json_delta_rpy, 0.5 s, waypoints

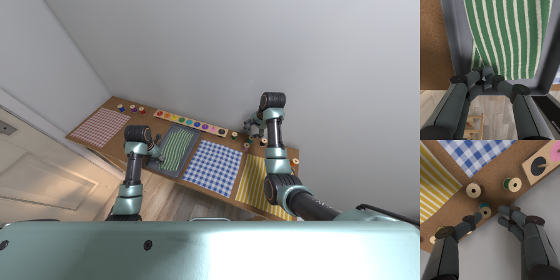R 569 -218 102, 12 8 -99, 81 56 14, 28, tips 0 -23 146, 12 22 147, -12 22 147. L 439 260 41, 3 -2 -100, -39 -92 0, 0, tips 0 0 143, 12 -3 146, -12 2 144. Base. Head 0 56. Camera 125 0 694, 56 0 -83, 0 -100 0

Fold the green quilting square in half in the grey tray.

{"right": {"position": {"x": -0.2, "y": -0.1, "z": 0.0}, "thumb": {"thumb_x": 0.0, "thumb_y": 0.2, "thumb_z": -0.1}, "index": {"index_x": 0.0, "index_y": 0.0, "index_z": 0.1}, "middle": {"middle_x": 0.0, "middle_y": -0.1, "middle_z": 0.1}}, "left": {"position": {"x": 12.8, "y": 10.2, "z": -4.6}, "rotation": {"roll": 0.8, "pitch": 1.4, "yaw": -2.8}, "thumb": {"thumb_x": 0.0, "thumb_y": 5.5, "thumb_z": 1.8}, "index": {"index_x": 0.0, "index_y": -1.0, "index_z": -0.2}, "middle": {"middle_x": 0.0, "middle_y": -7.0, "middle_z": 3.0}}, "base": {"forward": -0.1, "left": -0.1, "turn_left": 0.0}}
